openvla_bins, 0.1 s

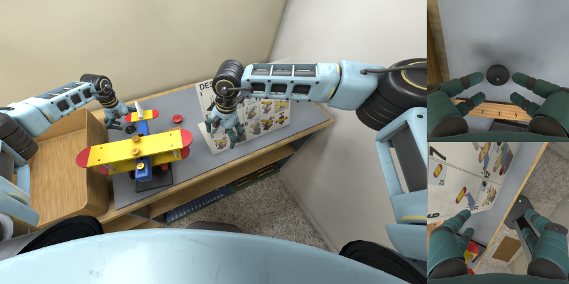R 36 -27 538, 0 54 84, 76 55 -35, 88, tips 18 -52 131, 19 52 131, -19 52 131, -19 -52 131. L -405 -80 707, 0 54 84, 85 -44 29, 39, tips 19 27 112, 19 -28 112, -19 -28 112, -19 28 112. Base. Head 5 57. Camera 602, 0 -54 -84

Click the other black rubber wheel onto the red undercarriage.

128 128 128 128 128 128 200 128 128 128 128 128 128 128 128 128 128 128 128 128 132 132 128 128 128 89 128 128 128 128 128 128 128 128 128 128 128 128 128 128 128 128 128
